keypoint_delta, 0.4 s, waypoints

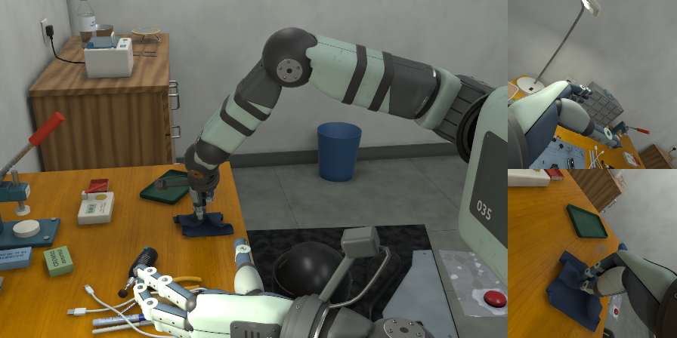R -118 597 1004, -1 100 0, -7 0 100, 2, tips 12 29 106, 21 42 106, 5 45 106, -8 35 52. L -55 295 406, -45 -3 89, 89 -4 45, 81, tips 13 10 103, 18 -89 104, 3 -89 105, -11 -90 102. Camera 628, 0 44 90, 100 0 0

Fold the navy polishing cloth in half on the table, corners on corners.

R500515497499501504499501495t500509497i499497499m501497498r500500500 L500500500500500500500500500
